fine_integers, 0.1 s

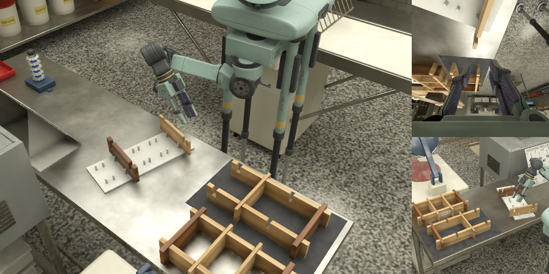R 582 -54 1037, 2 54 -84, -100 3 -1, 39. Base. Camera 1515 583 1921, -65 -39 -66, -52 85 1
58160,-5367,103689,-18658,19237,5350,3852,0,0,0

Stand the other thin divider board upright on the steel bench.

56443,-11207,102889,-16237,19828,5654,3852,-12,15,-1
